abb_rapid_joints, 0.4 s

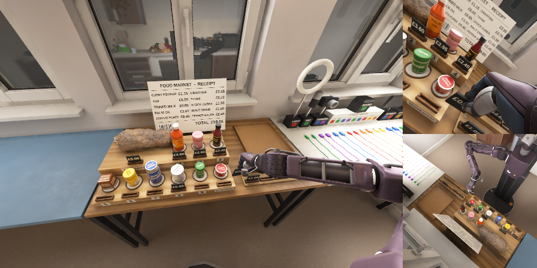R joints 90 73 -111 131 35 -54 80, 443 -223 134, 7 10 -99, 100 -1 7, 0, tips 12 30 104, 20 42 105, 5 44 105, -8 35 47, -18 35 43. Torso joints 681. Base. Head -8 40. Camera 134 -14 611, 75 -10 -65, -13 -99 0
MoveAbsJ [89.9,73.3,-111.0,130.8,35.3,-54.3,80.1], vmax, fine, tool0;
g_MoveTo 0.1;
Set_thumb [12.0,30.1,104.4];
Set_index [19.7,41.8,105.4];
Set_middle [5.4,43.9,105.0];
Set_ring [-8.0,35.5,47.3];
Set_little [-18.2,34.6,42.9];
Set_torso [681.2];
Set_base [0.0,0.0,0.0];
Set_head [-7.5,40.5];

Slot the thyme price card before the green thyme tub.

MoveAbsJ [86.3,54.5,-109.0,133.8,30.0,-67.6,99.3], vmax, fine, tool0;
g_MoveTo 0.0;
Set_thumb [14.6,46.9,98.4];
Set_index [18.5,36.9,102.7];
Set_middle [4.9,38.0,101.7];
Set_ring [-8.1,34.7,47.8];
Set_little [-17.9,34.7,42.8];
Set_base [0.1,0.0,0.0];
